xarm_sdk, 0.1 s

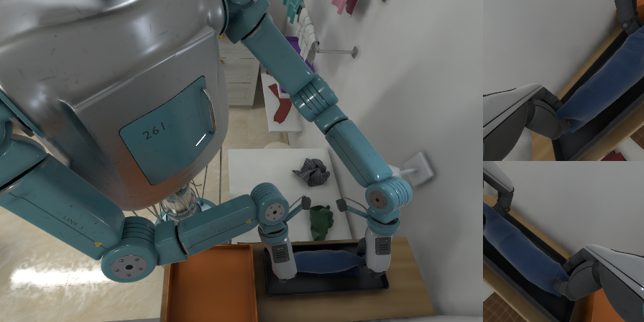R 457 11 402, 10 17 -98, 77 -64 -3, 0, tips 16 39 123, 22 54 125, 4 53 124. L 601 156 408, 6 11 -99, -71 70 3, 1, tips 17 -41 123, 20 -57 124, 4 -57 124. Base. Camera 403 -169 1079, -29 42 -86, 75 66 8
right.set_servo_cartesian([457.1, 10.5, 402.4, -178.2, -11.0, 49.8])
right.set_gripper_position(0)
right.move_thumb(15.8, 39.0, 123.3)
right.move_index(22.0, 54.1, 125.1)
right.move_middle(4.2, 52.9, 124.5)
left.set_servo_cartesian([601.0, 156.1, 408.2, 178.1, 6.8, -134.8])
left.set_gripper_position(8)
left.move_thumb(16.6, -40.8, 122.5)
left.move_index(20.2, -56.6, 124.4)
left.move_middle(3.9, -56.9, 124.1)
base.move(0.0, 0.0, 0.0)

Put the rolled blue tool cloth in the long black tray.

right.set_servo_cartesian([451.9, 15.1, 400.3, -178.1, -11.0, 49.8])
right.set_gripper_position(3)
right.move_thumb(16.9, 51.1, 119.0)
right.move_index(20.7, 44.6, 121.1)
right.move_middle(4.5, 49.3, 122.4)
left.set_servo_cartesian([596.8, 161.6, 406.0, 178.1, 6.8, -134.8])
left.set_gripper_position(0)
left.move_thumb(16.3, -50.4, 118.7)
left.move_index(20.0, -48.3, 121.2)
left.move_middle(4.2, -54.9, 123.1)
